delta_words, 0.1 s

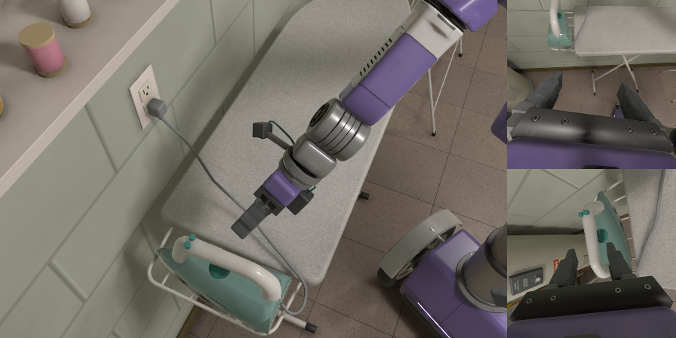R -23 698 381, -60 77 -24, 38 53 75, 50. L 363 654 270, -66 62 43, 60 9 79, 94. Camera 1766, -2 82 57, 100 2 0

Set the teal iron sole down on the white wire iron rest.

R right 24 up 30 away 9 tipaway 0 L right 0
